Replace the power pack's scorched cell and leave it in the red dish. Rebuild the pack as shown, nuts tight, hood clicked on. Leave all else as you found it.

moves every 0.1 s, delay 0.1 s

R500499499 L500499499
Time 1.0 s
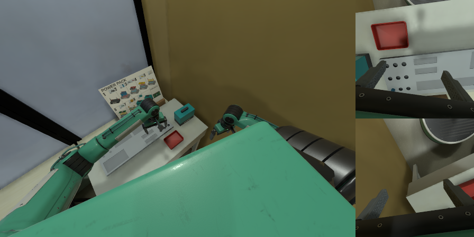C557 R564667332500600499408499460110e637610275 L468665342500600499408500460110e401619278

B499504504
B495514516
B490528531
B485540544
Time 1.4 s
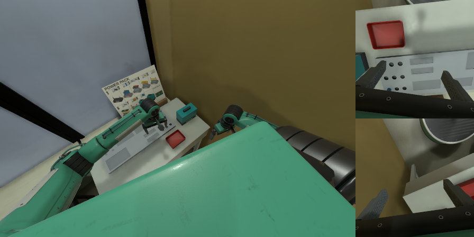C557 R563667331499600499408498460110e634610273 L466665341499600499408499460110e398619276

R494496495 L494498495 B482549554
B481558560
B484560558
B482554559
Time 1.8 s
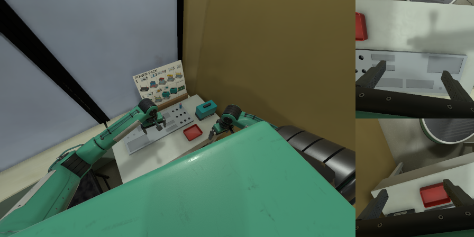C557 R563666332500600499409500460110e637611276 L466665342501600499408500460110e401619278

B482544552
B485532540
B489520526
L502501502
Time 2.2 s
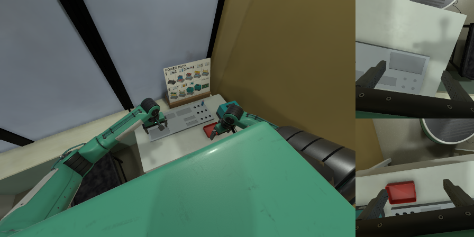C556 R565666333500600499408499460110e638610276 L469664343500600500408500460110e402619280

hold
hold
hold
hold
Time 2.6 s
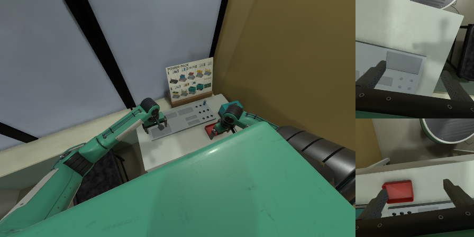C557 R564667332499600499408499460110e637610274 L468665342500600499408499460110e401619278

hold
hold
hold
hold
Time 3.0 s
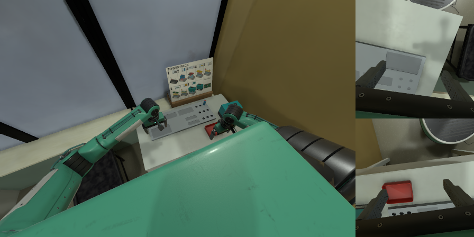C557 R564667332500600499408499460110e637610275 L468665342500600499408500460110e401619278

hold
hold
R499503498e499505501 L499503498e500504500
R499510498e499512501 L499511498e501511501
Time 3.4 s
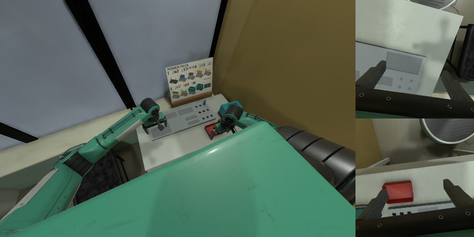C557 R564667332500600499408499460110e637609275 L468665342500600499408500460110e401618279

R500517499e500519501 L499518499e501518501
R500523499e499522501 L500523499e501522500
R500526499e499523500 L500525499e502523500
R499524499e499523500 L500524499e501522500
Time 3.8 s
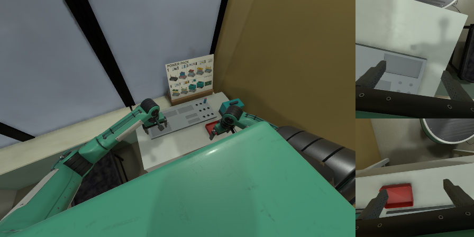C557 R564668332500600499408499460110e637610274 L468666342500600499408499460110e401619278

R499520498e499522501 L500521499e501521500
R499519499e500521501 L500519498e501520501
R500518499e500520501 L499518498e500520501
R500519499e500521501 L499519499e500520501
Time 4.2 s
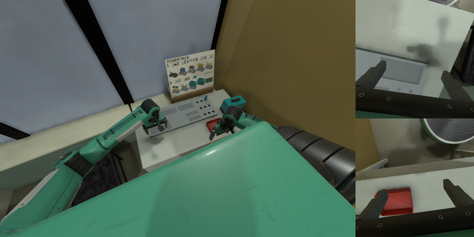C557 R564668332499600499408499460110e637610275 L468667342500600499408499460110e401619278

R500519498e500521501 L499520499e501521501
R499519499e500522501 L500519499e501521501
R499519499e499522501 L500519499e501521501
R500516499e500520502 L500516499e500519502
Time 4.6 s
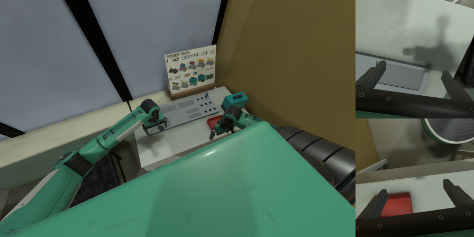C557 R564668332499600499408499460110e637610275 L468666342500600499408500460110e401619278

R500509499e501515502 L499510499e500514502
L499502499
hold
hold
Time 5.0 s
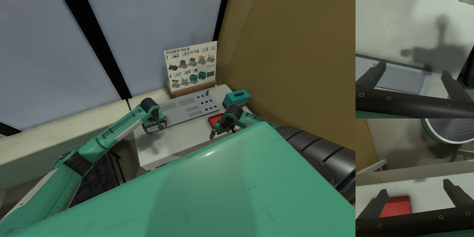C557 R564666332500600499408499460110e637610275 L468665342500600499408500460110e401619278

hold
R500500499
R502499502500500500474 L497500497
R507495510 L488500491
R515490522500501500500 L477499485
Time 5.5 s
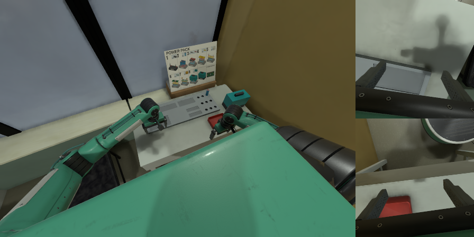C557 R565666334499600499408499460110e637609276 L467665341500600499408500460110e399619277

R523485534500502500500 L465499478
R529482544501502500500 L458500473
R533481549501502499500 L456500471
R534481550501502499500 L456500472e463493467
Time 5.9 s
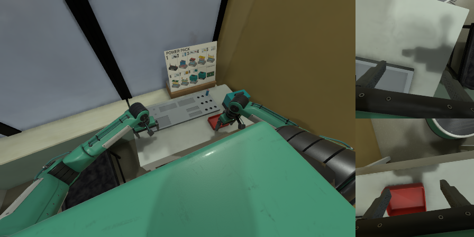C557 R576660350499600499408499462084e640603283 L451665332500600500408500460110e385619264

R534480551501502500500 L456500472
R534480550501502500500 L459499474
R534481550500502499500 L468499479
R535482551500503499500 L479500486
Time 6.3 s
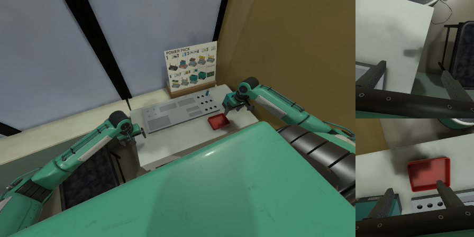C557 R593652375500600499406499465084e640597295 L432665320500600499408500460110e371615251

R535483552 L490500493
R535485550501502500500
R534487548501502500500
R529491542501502499500
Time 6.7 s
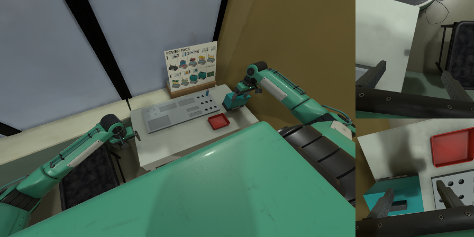C557 R606646395499600499405499468084e636593308 L430665319500600499408500460110e370615248

R521497532501502499500
R513502519
R505502507
hold
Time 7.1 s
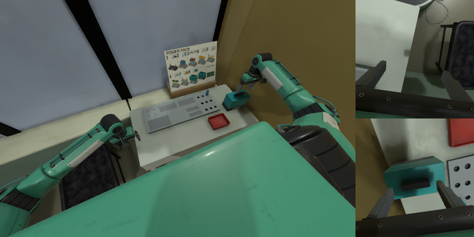C557 R615646407499600499405499470084e631594315 L430665318500600499408500460110e370615248

hold
hold
hold
hold
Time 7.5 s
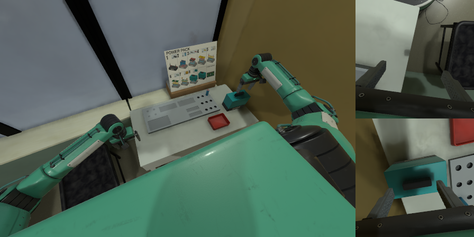C557 R615646407500600500405500470084e631594315 L430665318500600499408500460110e370615248

R499498498 L499499498
hold
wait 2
R496502502
R494507506501499500500
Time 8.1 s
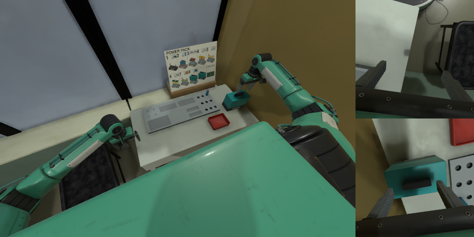C557 R614646408500600500405500470084e630594316 L430665318500600499408500460110e369615248

R495515505
R498521501
R499523498
R500519498
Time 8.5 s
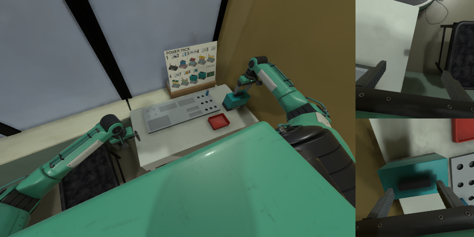C557 R613655409500600500405500469084e628598317 L430665318500600499408500460110e369615248

R500510498
R500503499
hold
hold
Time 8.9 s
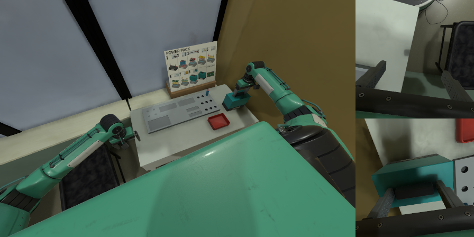C557 R613658409500600500405500469084e627599317 L430665318500600499408500460110e369615248

hold
hold
hold
R500497498
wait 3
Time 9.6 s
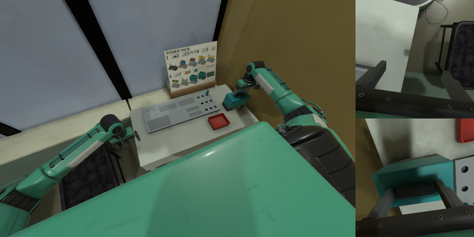C557 R613657409500600500405500469084e627599316 L430665318500600499408500460110e369615248

R499499499500500500460
R499499499500500500460
R500499499500500500460
R500498498500500500490
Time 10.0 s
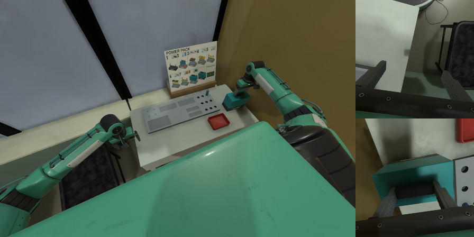C557 R613657409500600500405500469070e627599316 L430665318500600499408500460110e369615248

R499499498500500500490
R497499498499500502490
R494499496
R491499495
R487499494
R484499493499500503500
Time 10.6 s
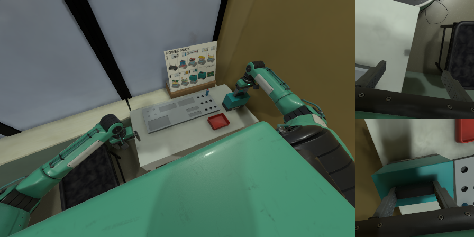C557 R611657408501600500405501470070e627599316 L429665318500600499408499460110e369615248

R482500492
R483500493
R485500494
R487500494
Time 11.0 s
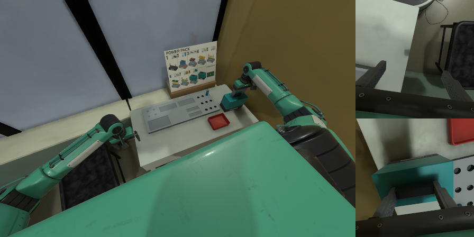C557 R606657406500600500405500470070e627600315 L430665318500600499408500460110e369615248

R489500495
R493500496499500502500
R495500497
R497500498500500501500
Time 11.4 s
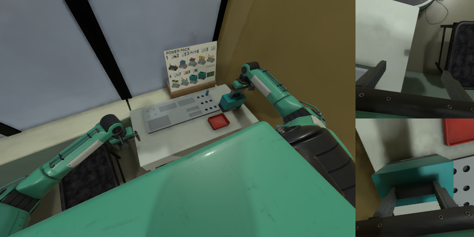C557 R604657406500600500405501470070e627601315 L430665318500600499408500460110e369615248

R497500498500500500500
hold
hold
hold
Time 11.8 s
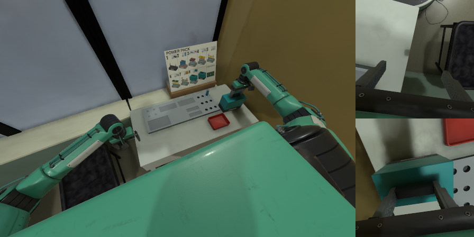C557 R604657406501600501405501470070e627601315 L430665318500600499408500460110e369615248

R498498498
R498497498
R498495498
R498493498
R498492498
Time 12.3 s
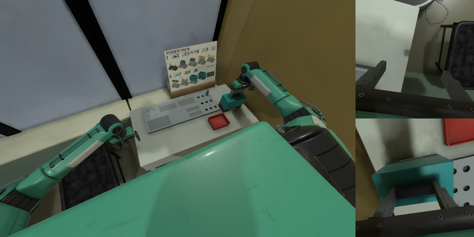C557 R604656406501600500405501470070e627600315 L430665318500600499408500460110e369615248

R498492498
R499492499
R499492499
hold
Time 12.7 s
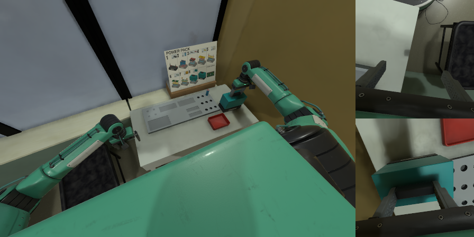C557 R604654406500600500405500470070e628599315 L430665318500600499408500460110e369615248

hold
hold
R499486498
R499474498
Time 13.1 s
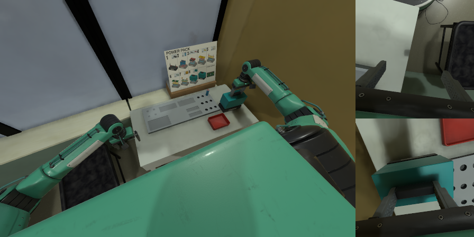C557 R604651405500600500405500470070e628599315 L430665318500600499408500460110e369615248

R499461498
R498454498
R491448496
R481448493e502483509
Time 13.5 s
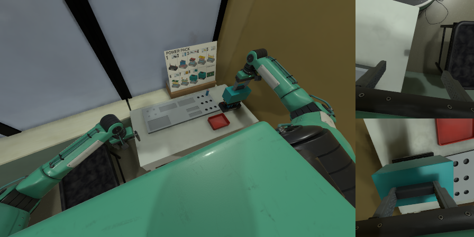C557 R602631405500600500405500470070e630592317 L430665318500600499408500460110e369615248

R464457488500499500500e504476511
R449469483e501478512
R440483481e493492514
R437493481e487499517
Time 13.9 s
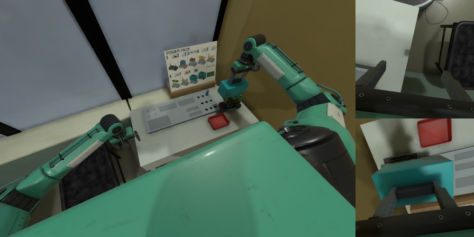C557 R583620400501600501405501469070e631585322 L430665318500600499408500460110e369615248

R436500480500499501500e483505518
R436503480e478509520
R436507480e475509522
R436509480e471512523
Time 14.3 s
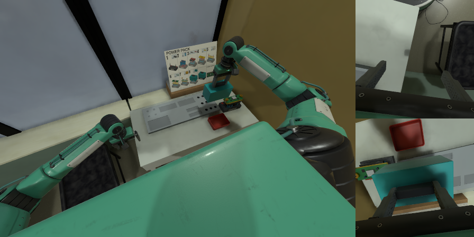C557 R553623391501600500405501468070e623587330 L430665318500600499408500460110e370615248

R436510481500499501500e468513523
R437512481e464514523
R438513481e463509523
R438515480500499500500e460510522
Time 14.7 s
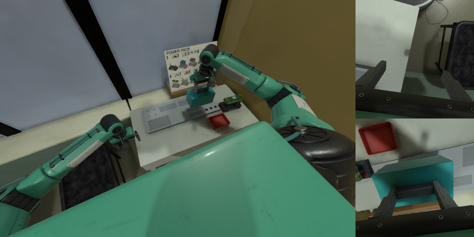C557 R529628384500600500406500467070e609592339 L430665318500600499408500460110e370615248

R439516481e456516519
R439517481
R440518481
R441520481500499501500
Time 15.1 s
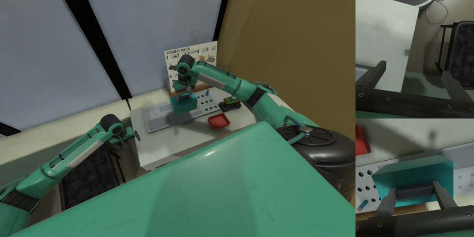C557 R503636376501600500406501467070e589600346 L430665318500600499408500460110e370615248

R441521481
R442522482
R445524483
R450526484
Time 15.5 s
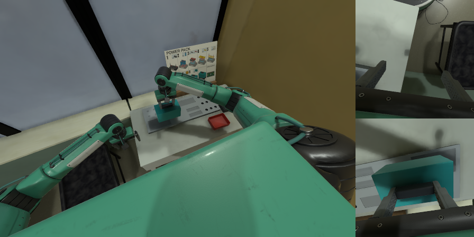C557 R476648368501600500406500466070e567608347 L430665318500600499408500460110e370615248

R463524488
R478520493500499500500
R491513497
R498508499
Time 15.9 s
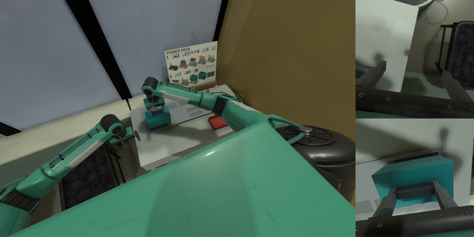C557 R467655366501600500406501465070e557612345 L430665318500600499408500460110e370615248

R501505499e501499500
R501504499
hold
hold
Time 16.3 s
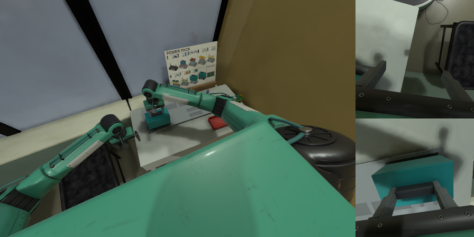C557 R467658366501600500406501465070e557612345 L430665318500600499408500460110e370615248

hold
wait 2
R502499500
hold
hold
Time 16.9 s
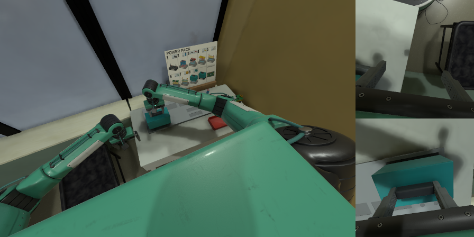C557 R467658366501600500406501465070e557612345 L430665318500600499408500460110e370615248

hold
R501503497498500501500
R502507496497499501500
R503505499
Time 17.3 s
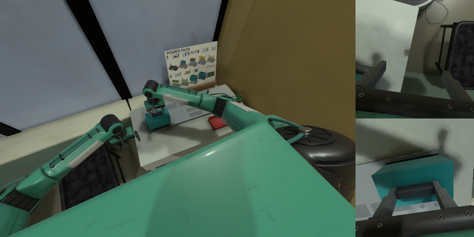C557 R467660365500600497407499464070e558613345 L430665318500600499408500460110e370615248

R503501502
hold
R501500499501500500500
R500501498503500500500
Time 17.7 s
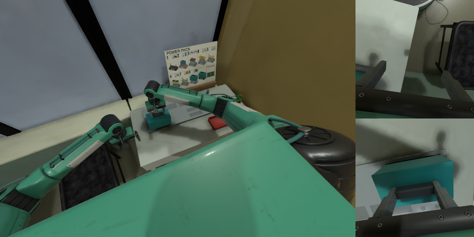C557 R468660366500600498407499464070e558613344 L430665318500600499408500460110e370615248

R500501497
R500500498
R499500497501500500500
hold
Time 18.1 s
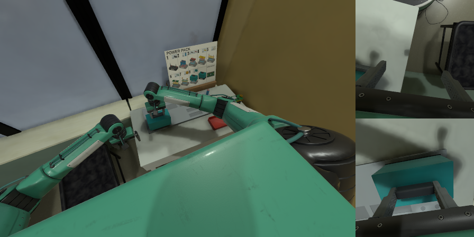C557 R468661365500600500407500464070e558613344 L430665318500600499408500460110e370615248

R500499498
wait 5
R500499499
hold
hold
R500500499500500500515
hold
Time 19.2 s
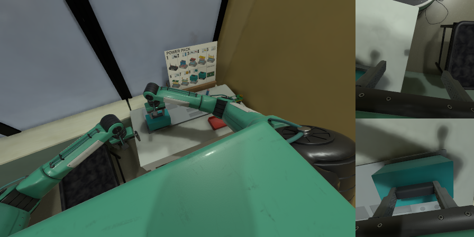C557 R467662365500600500407500464085e558613344 L430665318500600499408500460110e370615248

hold
hold
R502493499
R503481500500501500500
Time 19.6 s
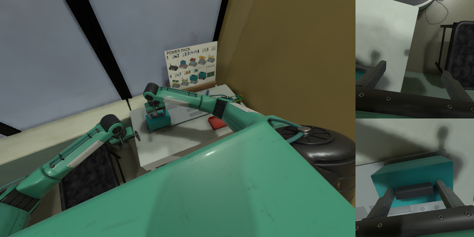C557 R468660365500600500407500464085e558613344 L430665318500600499408500460110e370615248

R513471503500506500500
R530467508500514500500
R547471513500521500500
R558479517500526500500e547493498
